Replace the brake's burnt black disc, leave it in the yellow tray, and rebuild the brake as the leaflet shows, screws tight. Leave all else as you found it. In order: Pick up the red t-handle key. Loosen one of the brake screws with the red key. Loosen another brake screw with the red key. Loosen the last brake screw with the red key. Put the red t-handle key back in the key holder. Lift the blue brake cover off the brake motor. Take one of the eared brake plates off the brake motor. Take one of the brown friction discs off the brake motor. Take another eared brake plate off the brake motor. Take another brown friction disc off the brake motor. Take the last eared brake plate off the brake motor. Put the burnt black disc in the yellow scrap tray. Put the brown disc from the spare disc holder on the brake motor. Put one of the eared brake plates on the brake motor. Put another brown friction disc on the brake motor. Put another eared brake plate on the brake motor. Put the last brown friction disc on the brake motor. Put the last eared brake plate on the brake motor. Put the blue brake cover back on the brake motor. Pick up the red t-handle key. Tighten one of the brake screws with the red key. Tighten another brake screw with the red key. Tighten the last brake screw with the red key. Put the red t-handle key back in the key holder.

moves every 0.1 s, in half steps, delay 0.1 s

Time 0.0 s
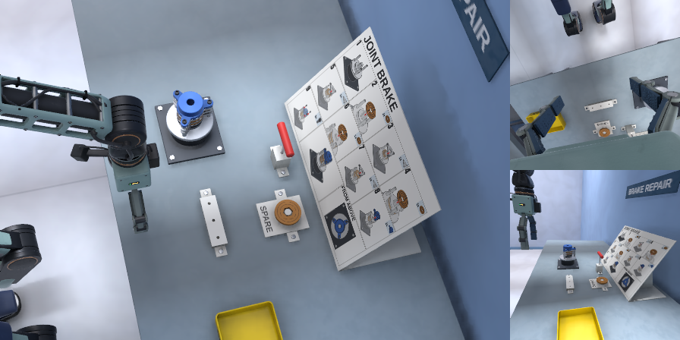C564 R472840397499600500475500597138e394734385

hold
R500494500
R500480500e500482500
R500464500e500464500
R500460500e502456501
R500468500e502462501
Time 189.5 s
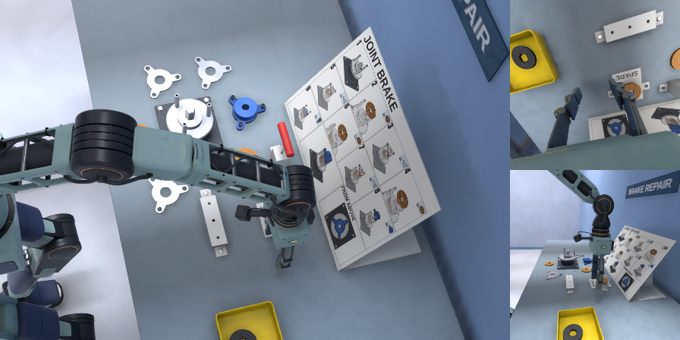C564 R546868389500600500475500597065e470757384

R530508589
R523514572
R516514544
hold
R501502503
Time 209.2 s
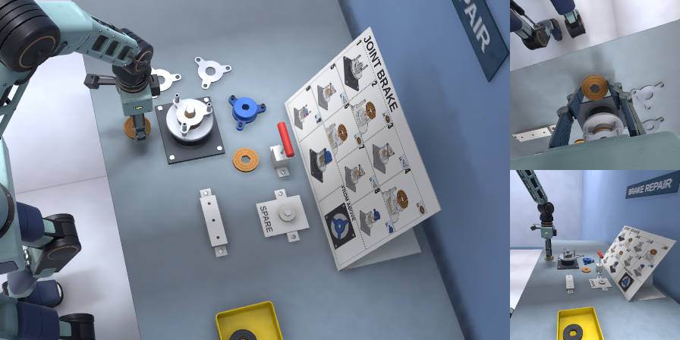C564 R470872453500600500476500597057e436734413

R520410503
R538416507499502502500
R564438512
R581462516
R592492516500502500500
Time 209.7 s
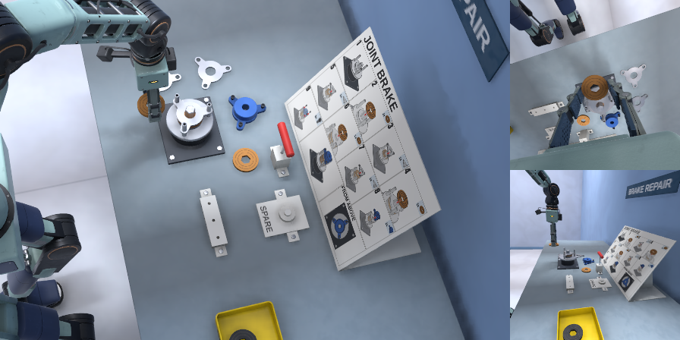C564 R480851455500600500477500597057e428728406

R588512514e565534515
R568526511
R544532507
R521526505
R506518502
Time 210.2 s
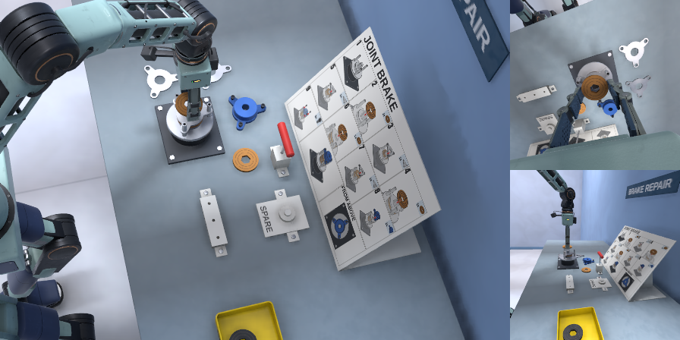C564 R498855458499600500478500598057e443736410

R500508500
hold
R500500500
hold
R500502500
R498508499
R498512499
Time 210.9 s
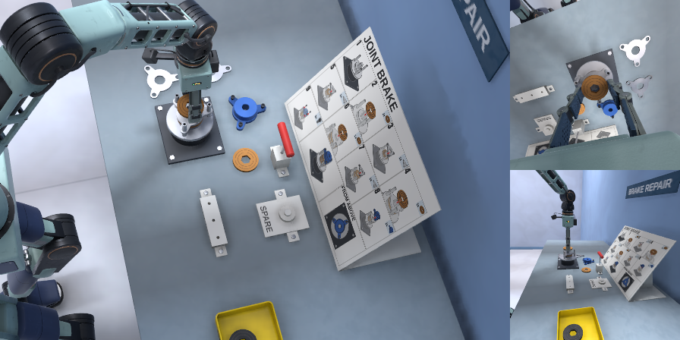C564 R498857458500600500478500598057e444737410

R498514499
R500514500
R500510500
hold
hold
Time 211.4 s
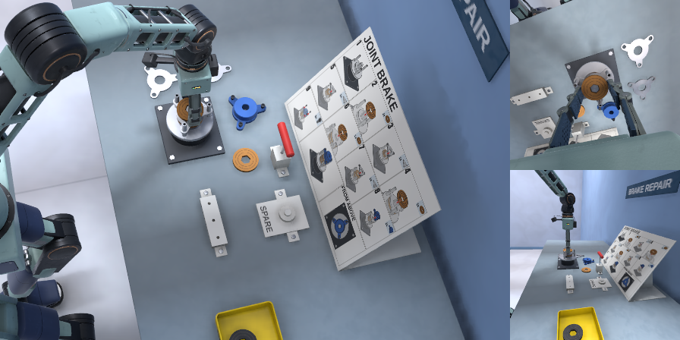C564 R498861458500600500478500598057e446738411

hold
R500508500
R500518500
R500518500
R500512500
R500506500
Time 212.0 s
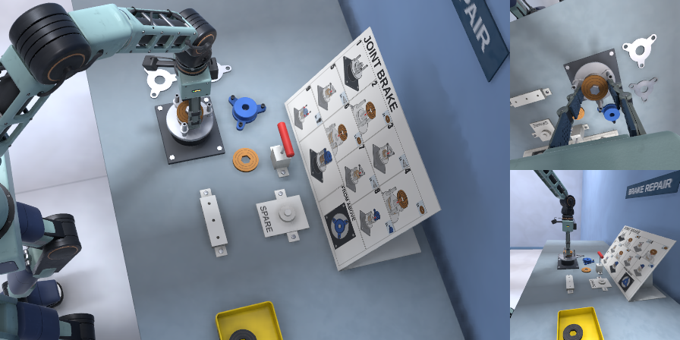C564 R498864458500600500478500598057e447739412

hold
hold
R500502500500500500538
hold
hold
hold
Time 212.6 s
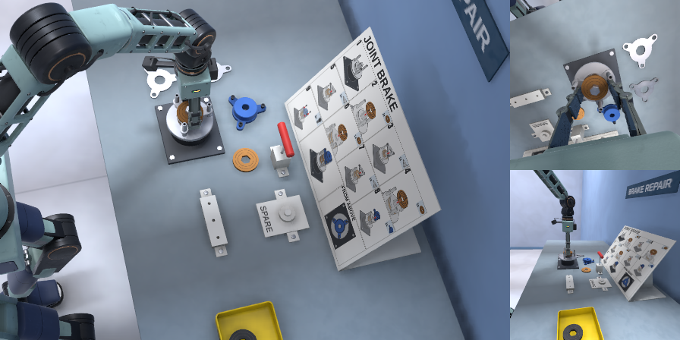C564 R498864458500600500478500598062e447740412

hold
hold
hold
hold
R500492500
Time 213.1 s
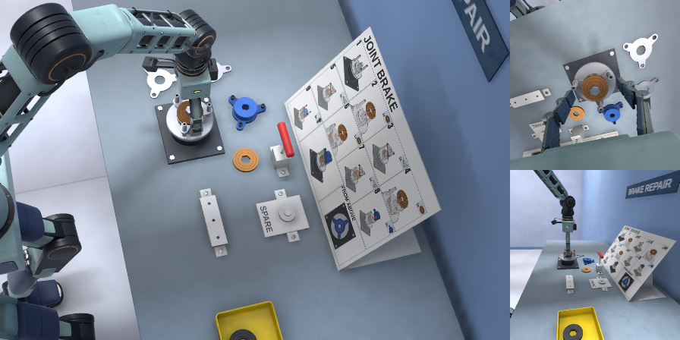C564 R498864458500600500478500598095e447740412

R500480500
R500470500
R500462500
R502462513500498500500
R506470536499494502500
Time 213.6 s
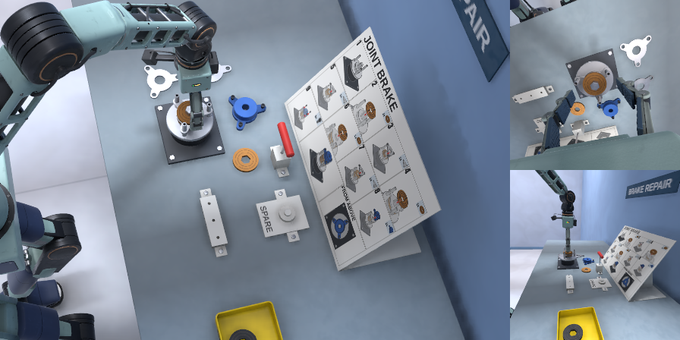C564 R498856459500600500477500597095e444737411

R514480562500486500500
R520492581500478500500
R521502590500472500500
R520514592500468500500
R519528590500466500500
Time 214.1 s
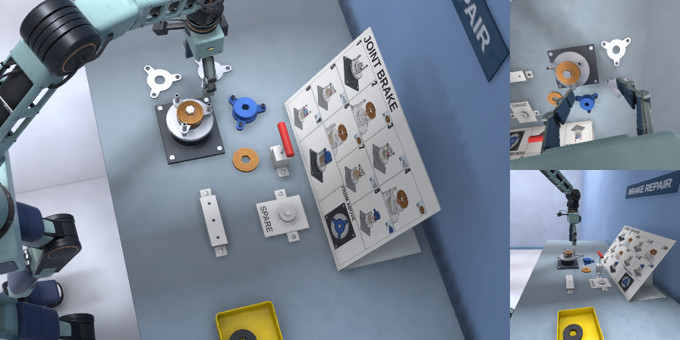C564 R503855480499600500457500590095e452747421

R518542587501466498500
R517558576501466498500
R513572558503470499500
R510574538503476499500
R506562519503484499500
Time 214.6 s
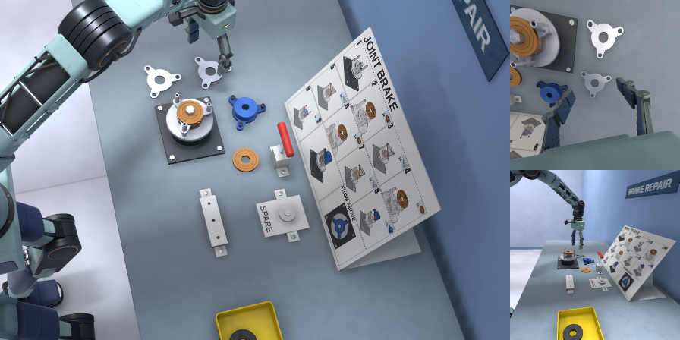C564 R507870498499600499433500574095e460765435

R502542507503490499500
R502518501
hold
hold
hold
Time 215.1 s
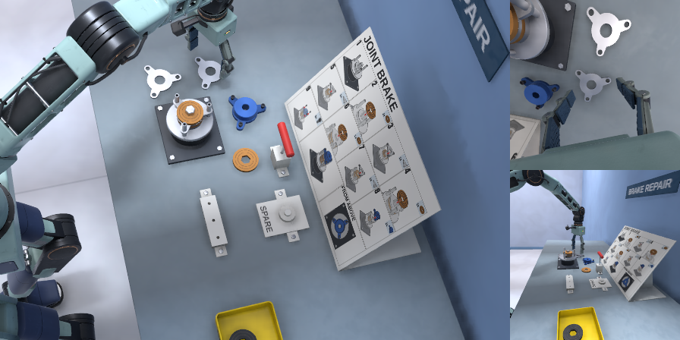C564 R508876499500600500430500571095e462768436

R498516499
R498532499
R498536499
R500528500
R499520502
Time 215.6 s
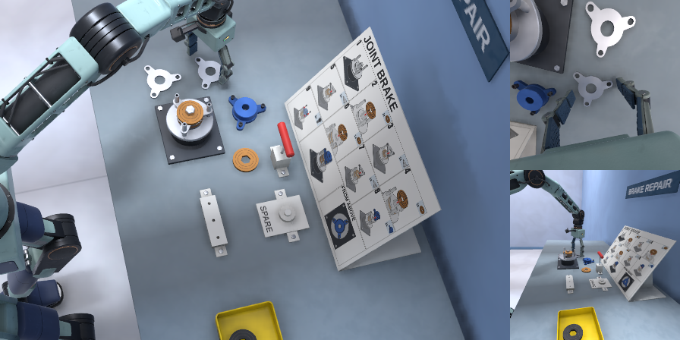C564 R507882499499600500430500571095e462770437

R499512502
R500506500
hold
hold
hold
R500498500500500500472
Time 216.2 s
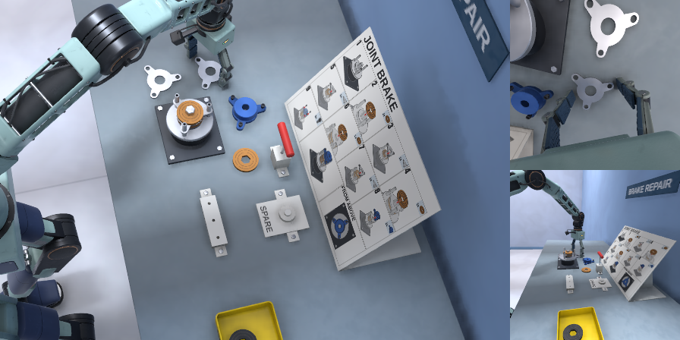C564 R507884499500600500430500571095e463772437

hold
R500500500
hold
hold
hold
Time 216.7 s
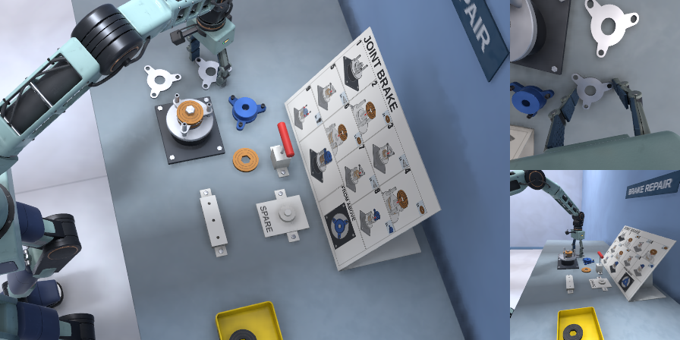C564 R507884499500600500430500571079e463771437

hold
hold
R497490501
R498474499
R501450496
R500428494
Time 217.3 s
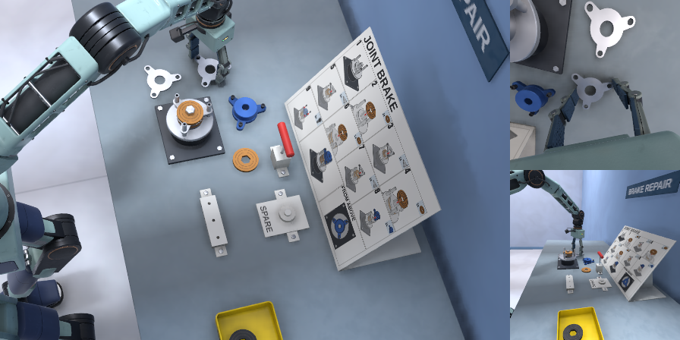C564 R507880499500600500430500571079e462770437

R496412482
R491404467
R485414448e476434447
R482426432e473432437
R477448415
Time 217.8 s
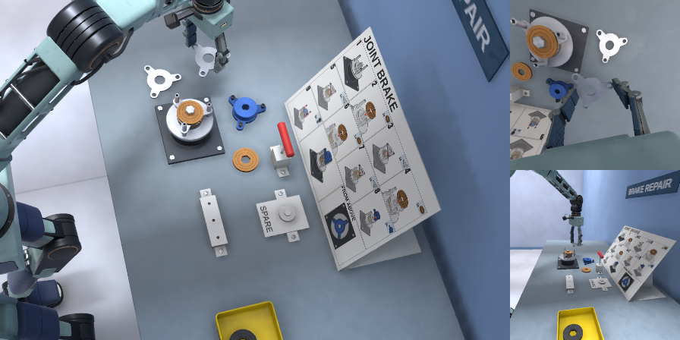C564 R504856488500600501430500571079e455751424

R473466408
R474488401
R474506406
R479520422
R485524448
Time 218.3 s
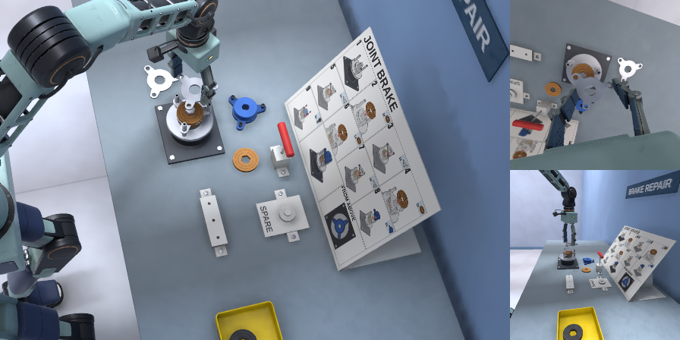C564 R497853465500600501430499571079e447739410

R494524475
R499518491
hold
R500502500
R500500500
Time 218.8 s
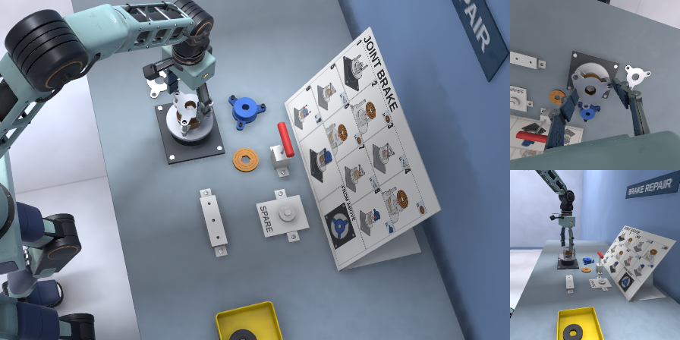C564 R496857460500600500430500571079e446738408

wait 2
R500502500
R500504500500498500500
R498508499
R498510499
R500508500
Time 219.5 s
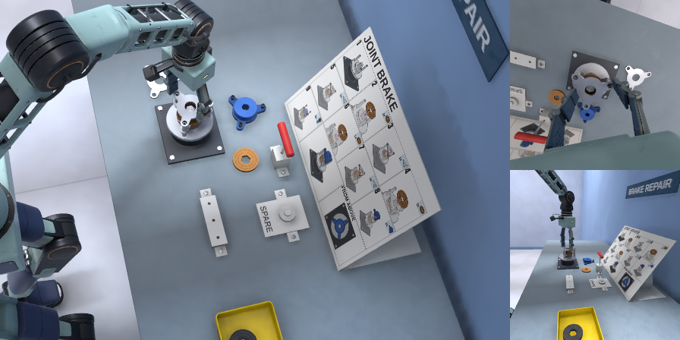C564 R496859460499600500429500570079e447738408

hold
hold
hold
R500508500
R500516500
R500516500
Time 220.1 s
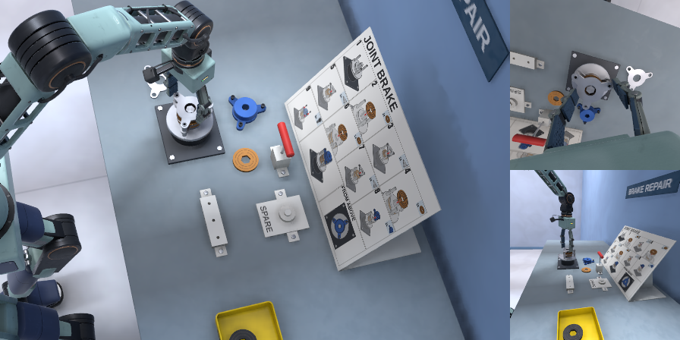C564 R496861460499600500429499570079e448739409

R500512500
hold
hold
R500502500500500500513
hold
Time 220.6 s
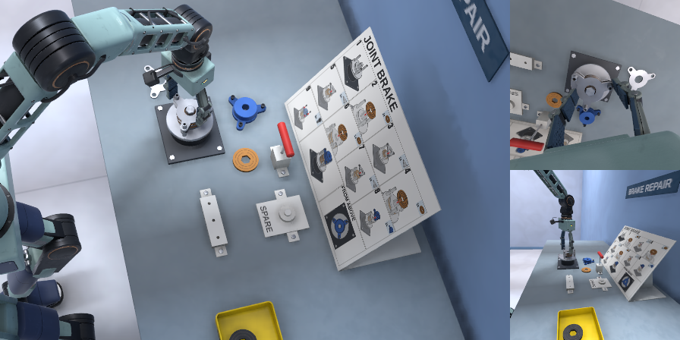C564 R496863460500600500429500570079e449740409

hold
hold
R500498500
R500490500
R500478500
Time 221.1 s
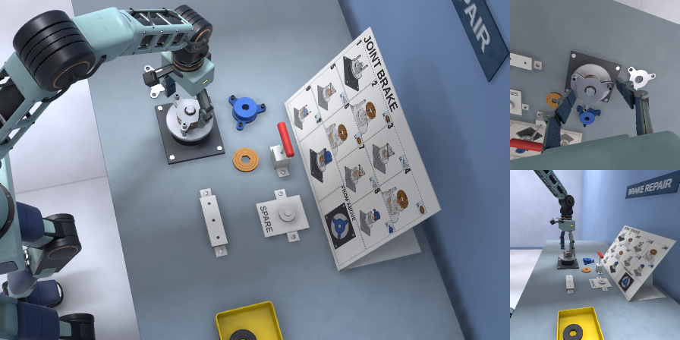C564 R496863460500600500429500570092e448740409

R500470500
R505466498
R522466487500504500500
R543470475500510500500
R566482464500518500500
